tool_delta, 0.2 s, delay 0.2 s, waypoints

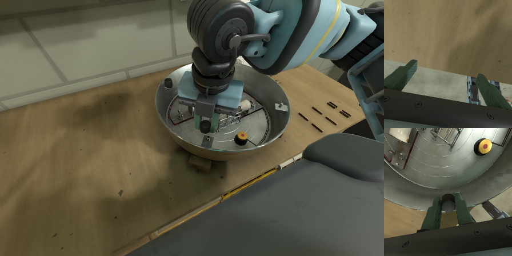R 32 289 237, -1 100 2, 96 2 -29, 25. L -466 265 -57, 1 100 1, 90 -1 43, 110. Base. Head -26 52. Camera 415, 0 78 62, 100 0 0

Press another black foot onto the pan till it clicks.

R500512504499499500475 L500500501501500500500 B501500500 E500500
